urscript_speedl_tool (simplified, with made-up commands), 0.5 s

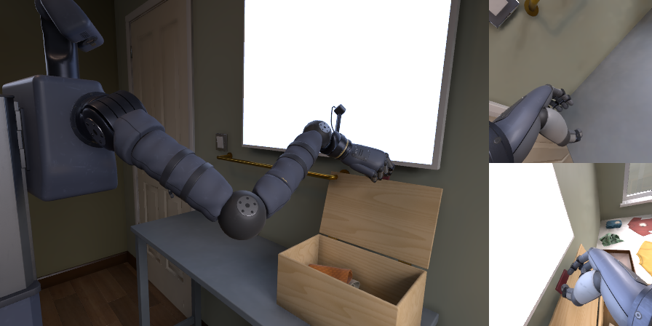R 376 141 762, 56 60 57, 71 -1 -70, 12, tips 16 28 123, 16 65 124, 6 45 62, -10 42 56, -22 41 51. L -306 356 1291, 6 100 3, -89 6 -46, 52, tips 14 -14 124, 21 -80 126, 4 -80 126, -12 -81 121, -28 -83 109. Camera 506, 0 15 99, 100 -1 0

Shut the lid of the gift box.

right: speedl(in_tool([-0.008, 0.000, -0.017, 0.00, 0.00, 0.00]), a=5)
right: rq_move(196)
right: set_thumb([-0.002, -0.019, 0.005])
right: set_index([-0.003, 0.023, 0.006])
right: set_middle([0.000, 0.000, 0.021])
right: set_ring([0.001, -0.003, 0.013])
right: set_little([0.001, -0.004, 0.012])
left: speedl(in_tool([-0.001, 0.000, 0.000, 0.00, 0.00, 0.00]), a=5)
left: rq_move(117)
left: set_thumb([0.000, 0.000, 0.000])
left: set_index([0.000, 0.000, 0.000])
left: set_middle([0.000, 0.000, 0.000])
left: set_ring([0.000, 0.000, 0.000])
left: set_little([0.000, 0.000, 0.000])
